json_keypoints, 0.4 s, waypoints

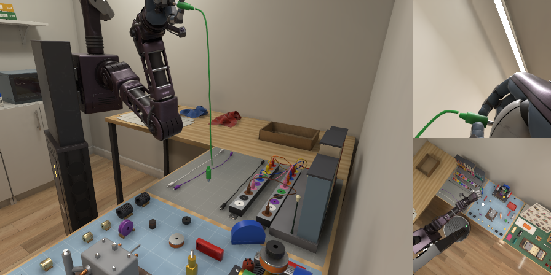R 18 -657 559, -15 -94 -30, -13 -28 95, 2, tips 16 28 90, 16 48 92, 5 38 53, -8 36 47, -18 35 43. Base. Camera -281 -1096 490, 60 72 -35, 77 -64 3
{"arm": {"points": [36.2, -544.4, 595.5, 19.9, -654.2, 548.6, 17.0, -660.6, 569.8], "thumb": [15.8, 27.8, 90.4], "index": [15.6, 47.9, 92.3], "middle": [5.5, 37.6, 53.0], "ring": [-8.5, 35.8, 47.2], "little": [-18.4, 35.4, 43.0]}, "base": [0.0, 0.0, 0.000]}

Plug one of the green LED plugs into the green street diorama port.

{"arm": {"points": [38.1, -544.0, 595.8, 21.7, -654.1, 549.9, 19.1, -659.8, 568.9], "thumb": [16.7, 33.6, 87.8], "index": [16.3, 43.6, 90.0], "middle": [5.5, 37.6, 52.9], "ring": [-8.6, 35.9, 47.0], "little": [-18.1, 35.5, 43.0]}, "base": [84.9, 39.1, 0.163]}
